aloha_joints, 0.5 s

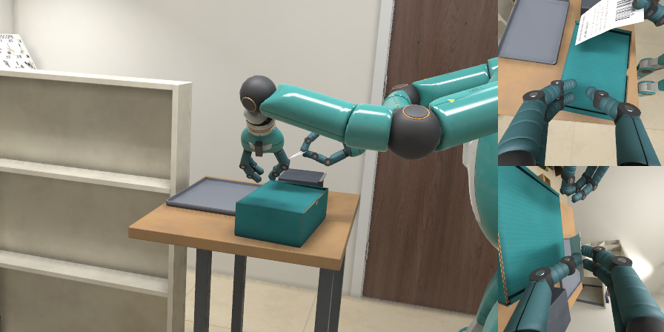R joints 79 17 -80 103 0 -80 99, 507 147 181, 88 33 -34, 37 -3 93, 0, tips 0 -5 144, 12 6 146, -12 7 146. L joints 58 55 -30 65 -81 86 -158, 565 286 146, 9 -58 -81, -99 -15 0, 13, tips 0 15 145, 12 -14 147, -12 -15 147. Torso joints 484. Base. Camera 181 1439 447, 34 -91 -23, -93 -36 5
[1.013, 0.968, -0.532, 1.137, -1.414, 1.507, -2.761, 0.10, 0.000, 0.015, 0.145, 0.012, -0.014, 0.147, -0.012, -0.015, 0.147, 1.371, 0.300, -1.389, 1.799, -0.002, -1.396, 1.726, 0.00, 0.000, -0.005, 0.144, 0.012, 0.006, 0.146, -0.012, 0.007, 0.146, 0.484, 0.000, 0.000, 0.000]

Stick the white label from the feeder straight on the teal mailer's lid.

[1.004, 0.929, -0.551, 1.192, -1.443, 1.460, -2.698, 0.10, 0.000, 0.016, 0.145, 0.012, -0.015, 0.147, -0.012, -0.015, 0.147, 1.352, 0.109, -1.409, 1.558, -0.017, -1.350, 1.765, 0.00, 0.000, 0.008, 0.138, 0.012, -0.005, 0.140, -0.012, -0.005, 0.140, 0.484, 0.000, 0.000, 0.000]
